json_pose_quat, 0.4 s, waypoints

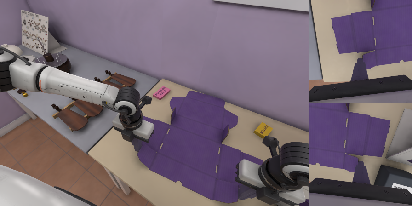R 352 -188 35, 0 2 -100, -6 -100 -2, 0. L 375 189 40, 0 -3 -100, -6 -100 3, 0. Base. Camera 145 29 571, 65 25 -71, 36 -93 0
{"right": {"position": [0.352, -0.188, 0.035], "rotation": [0.010, -0.999, 0.031, 0.001], "gripper": 0.000}, "left": {"position": [0.375, 0.189, 0.040], "rotation": [0.014, 1.000, -0.028, 0.003], "gripper": 0.000}, "base": [0.000, 0.000, 0.000]}

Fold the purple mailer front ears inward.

{"right": {"position": [0.354, -0.151, 0.065], "rotation": [0.060, -0.998, 0.031, 0.001]}, "left": {"position": [0.373, 0.153, 0.066], "rotation": [0.018, 0.999, -0.028, 0.002]}}
